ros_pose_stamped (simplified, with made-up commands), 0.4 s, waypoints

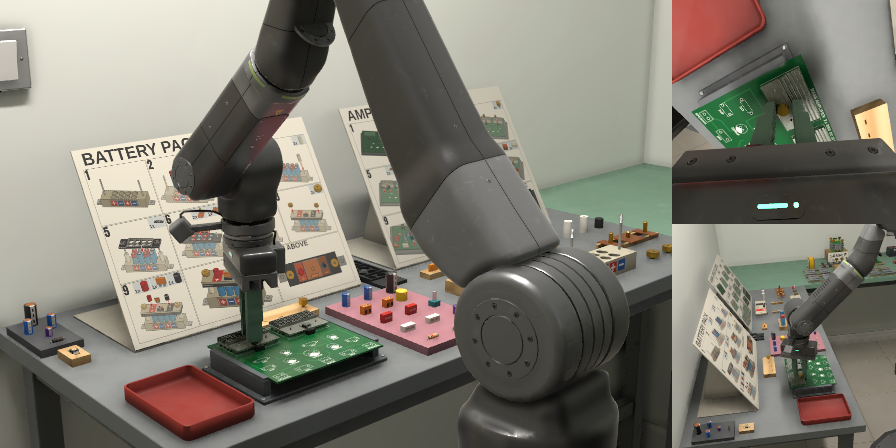R 539 -126 43, 0 0 -100, 83 -55 0, 19. Base. Camera -312 769 529, 60 -76 -27, -79 -62 -1
pose: {position: {x: 0.5391, y: -0.1264, z: 0.0431}, orientation: {x: -0.881, y: -0.473, z: -0.002, w: 0.001}}
gripper: {position: 0.0185}
base: {forward: 0.0000, left: 0.0000, turn_left: 0.000}

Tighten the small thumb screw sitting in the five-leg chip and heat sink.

pose: {position: {x: 0.5387, y: -0.1257, z: 0.0434}, orientation: {x: -0.610, y: -0.792, z: -0.001, w: 0.000}}
base: {forward: -0.0001, left: -0.0002, turn_left: 0.000}
